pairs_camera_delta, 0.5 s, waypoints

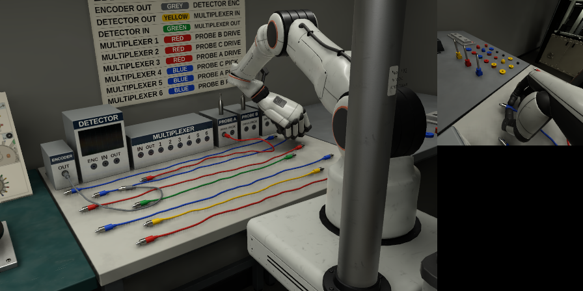R 266 -32 1423, 27 74 62, 81 17 -56, 0, tips 25 49 154, 27 78 157, 9 61 95, -14 58 85, -30 58 77. Base. Camera 482, -4 -94 -34

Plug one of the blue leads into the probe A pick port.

position x=-47 y=-35 z=-40 rotation rx=-0.7 ry=-19.4 rz=-1.9 thumb thumb_x=+1 thumb_y=+8 thumb_z=-3 index index_x=+1 index_y=-9 index_z=-4 middle middle_x=+0 middle_y=+3 middle_z=-6 ring ring_x=-1 ring_y=+3 ring_z=-5 little little_x=+0 little_y=+1 little_z=-4 | base forward=+0 left=+0 turn_left=+0.0
